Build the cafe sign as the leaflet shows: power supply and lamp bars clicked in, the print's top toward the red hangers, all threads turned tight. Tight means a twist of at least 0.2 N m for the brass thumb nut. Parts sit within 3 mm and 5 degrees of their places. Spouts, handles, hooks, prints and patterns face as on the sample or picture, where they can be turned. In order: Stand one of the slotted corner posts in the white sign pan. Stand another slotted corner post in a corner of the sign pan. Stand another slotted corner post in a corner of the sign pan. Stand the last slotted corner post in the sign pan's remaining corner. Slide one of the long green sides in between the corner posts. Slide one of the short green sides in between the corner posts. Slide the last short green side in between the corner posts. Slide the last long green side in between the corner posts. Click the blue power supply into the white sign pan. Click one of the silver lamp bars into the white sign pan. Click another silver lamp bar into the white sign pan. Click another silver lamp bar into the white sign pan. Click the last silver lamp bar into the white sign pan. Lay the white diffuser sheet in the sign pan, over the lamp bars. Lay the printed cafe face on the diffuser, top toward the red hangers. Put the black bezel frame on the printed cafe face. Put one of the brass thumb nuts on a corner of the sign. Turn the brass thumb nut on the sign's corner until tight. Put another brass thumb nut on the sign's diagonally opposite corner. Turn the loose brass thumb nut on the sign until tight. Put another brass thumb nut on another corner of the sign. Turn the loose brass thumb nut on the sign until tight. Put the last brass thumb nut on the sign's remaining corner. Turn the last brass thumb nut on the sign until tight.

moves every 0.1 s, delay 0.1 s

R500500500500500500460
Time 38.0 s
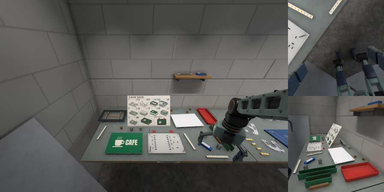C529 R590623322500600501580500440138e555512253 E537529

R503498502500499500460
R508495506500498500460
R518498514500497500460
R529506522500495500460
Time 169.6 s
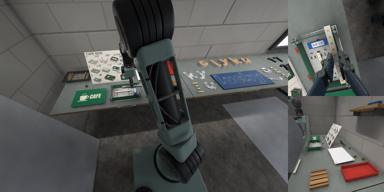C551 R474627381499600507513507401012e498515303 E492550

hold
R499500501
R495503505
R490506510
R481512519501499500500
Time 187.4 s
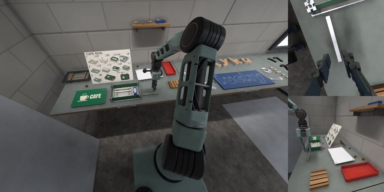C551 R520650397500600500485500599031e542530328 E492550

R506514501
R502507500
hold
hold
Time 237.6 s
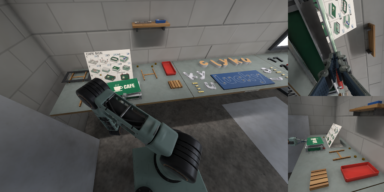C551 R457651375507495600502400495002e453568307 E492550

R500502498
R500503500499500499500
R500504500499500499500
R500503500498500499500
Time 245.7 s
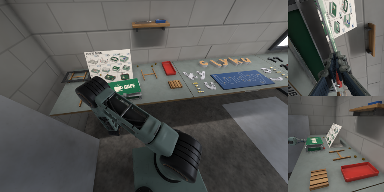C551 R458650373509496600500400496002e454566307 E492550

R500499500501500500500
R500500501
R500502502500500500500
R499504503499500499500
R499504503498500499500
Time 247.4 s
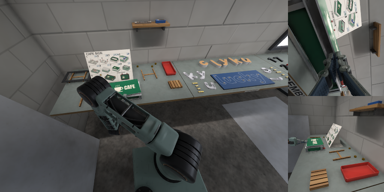C551 R457654375509501600501400501002e454566308 E492550

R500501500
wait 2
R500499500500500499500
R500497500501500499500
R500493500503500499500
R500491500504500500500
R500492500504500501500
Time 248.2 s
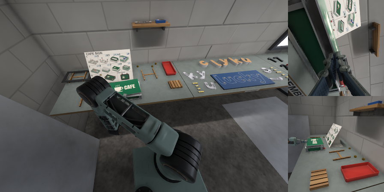C551 R457653374509499600500400499002e454566307 E492550

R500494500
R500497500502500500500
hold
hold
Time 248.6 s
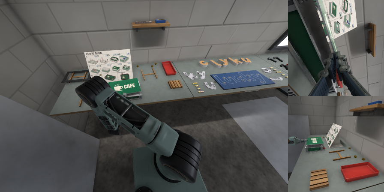C551 R457650374509496600500400496002e454566307 E492550

R500499500
hold
R500501499500500500500
R499504498499500499500
R499505499499500499500
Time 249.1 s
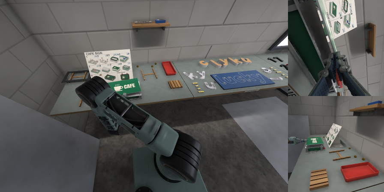C551 R457651374509497600500400497002e454566307 E492550

R499505500498500500500
R500504500498500500500
R500504500
R500504500498500499500
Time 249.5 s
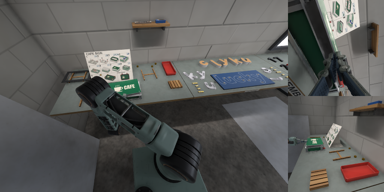C551 R457653374509499600500400499002e454566307 E492550

R500504500498500500500
R500502500499499500500
hold
R500501500
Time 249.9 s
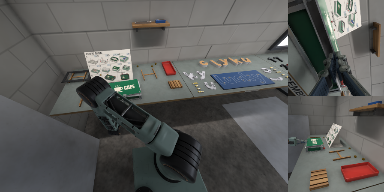C551 R457654374508500600501400500002e454566307 E492550

R500501499
R500501499499501498500
hold
hold
hold
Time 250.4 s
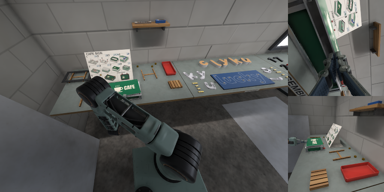C551 R457654374509501600501400501002e454566308 E492550

hold
R500499500500500499500
R500497500501500499500
R500493500503500499500
R500490500504500500500
R500491500504500501500
R500494500
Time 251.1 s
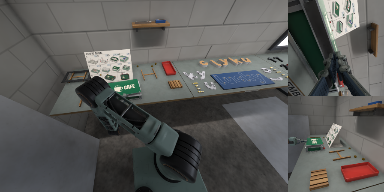C551 R457652374509498600500400498002e454566307 E492550

R500497500502500500500
hold
hold
R502502501500500500500
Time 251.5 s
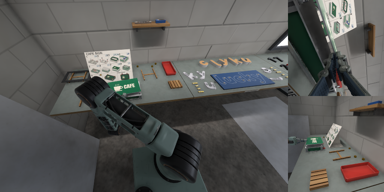C551 R457650374509496600500400496002e453566306 E492550

R504504501499500499500
R503505501499500499500
R501505500498500499500
R500504500
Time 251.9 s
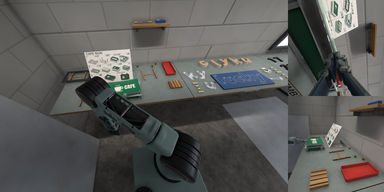C551 R458652374509498600499400498002e453566307 E492550

R500504500498500500500
R500504500
R500504500498500500500
R500504500499499500500
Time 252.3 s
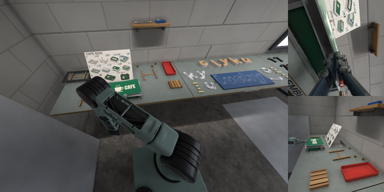C551 R458653374508500600500400500002e454566307 E492550

R500502501499499500500
R500502500
R500502499499500499500
R500502499499501499500
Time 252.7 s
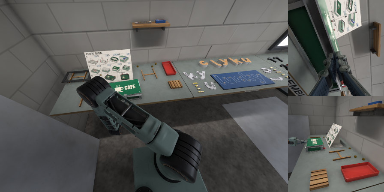C551 R458654374508500600501400500002e454566308 E492550

hold
R500501499
hold
R500501500500500498500
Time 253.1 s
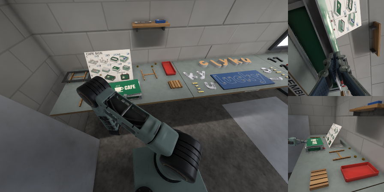C551 R458654374508501600501400500002e454566308 E492550

hold
hold
R500499500
R500497500501500499500
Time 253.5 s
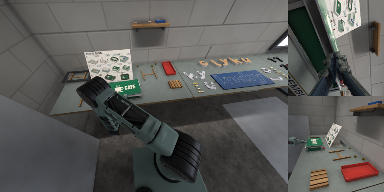C551 R458654374508500600501400500002e454567308 E492550

R500493500503500499500
R500491500504500500500
R500491500
R500494500503500501500
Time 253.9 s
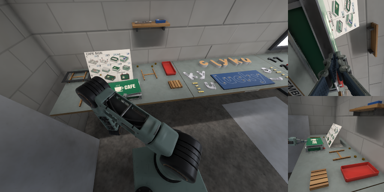C551 R458652374508498600500400498002e454566307 E492550

R500497500
hold
hold
R499502499499504500500
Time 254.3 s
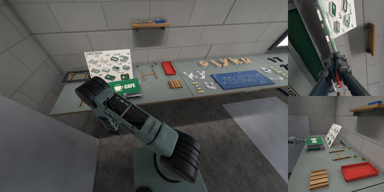C551 R458650374508496600501400496002e453566307 E492550

R498505498498507499500
R498504499499505500500
hold
hold
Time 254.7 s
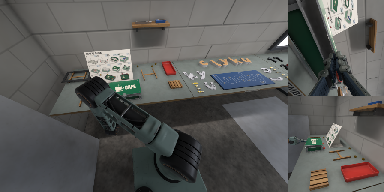C551 R457652374515498599500400498002e453566307 E492550

hold
R501501499500500500500
R501503499499500499500
R500504499499500499500
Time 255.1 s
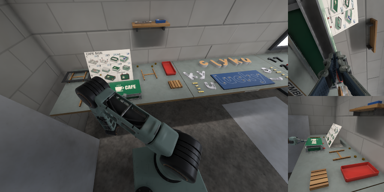C551 R458652374515499599500400499002e453566307 E492550

R500504500499500500500
R500504500499500501500
R500503500499500501500
hold
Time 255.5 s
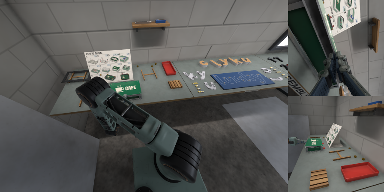C551 R458654373515501599500400501002e453566307 E492550

R501501501500499500500
hold
R501499500
R501499500500500501500
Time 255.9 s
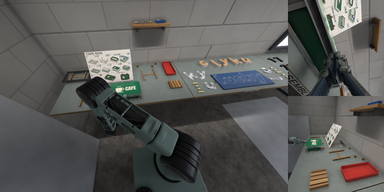C551 R458654373515501599500400501002e454566307 E492550

R501499499
R501499500501500500500
hold
hold
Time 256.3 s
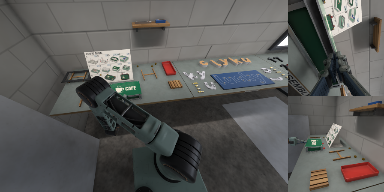C551 R458654373515502599500400502002e454566307 E492550

R501498500499500500510
R500496500497499500503
R500496499492499499500
R500497499487500498500
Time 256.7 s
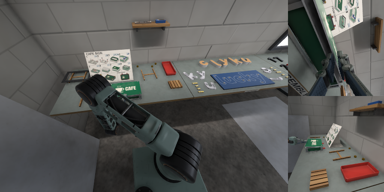C551 R458653373515505599500400505008e454564307 E492550

R500498498484501498500
R500499497483500498500
R500502497485500498500
R500503497487500498500
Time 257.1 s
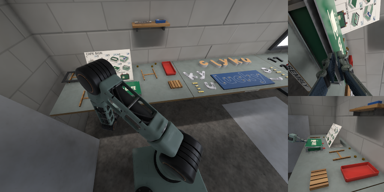C551 R458653373515528595496404528008e462549308 E492550

R500504497492500498500
R500502496
R501499492
R501496489
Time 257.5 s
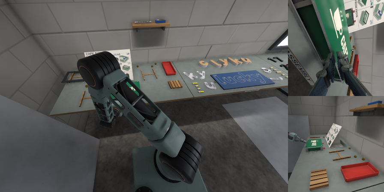C551 R458654371516536592494407537008e466543309 E492550

R501496492
hold
hold
hold
R498494501499500501534
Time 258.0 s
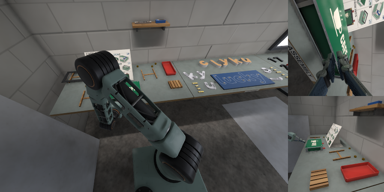C551 R458653368516536592494407537008e466542307 E492550

R495488502497499502500
R488482504493497504500
R480480507489495507500
R475481508487494508500
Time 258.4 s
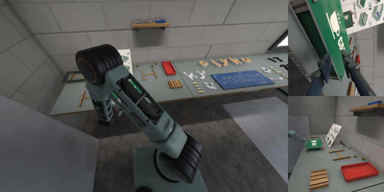C551 R456648369513541590496409542035e471535306 E492550

R473483509486494508500
R472486509485494508500
R472488509485493508500
R473489509485493508500
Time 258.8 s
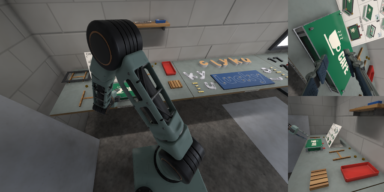C551 R445641373500560580502420560042e485523304 E492550

R473490508485494508500
R475491508486494507500
R479493506488494505500
R484495505491496504500
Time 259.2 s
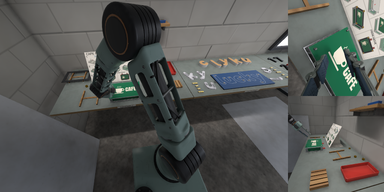C551 R433637376486575565504435576042e493518305 E492550

R490497503495498503500
hold
hold
hold
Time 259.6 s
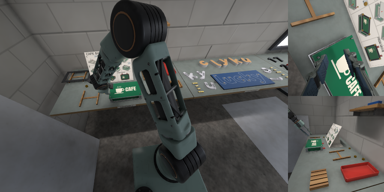C551 R428635377481580557503442582042e496518307 E492550

R500500501
hold
R500500500 B502502500
B505506500
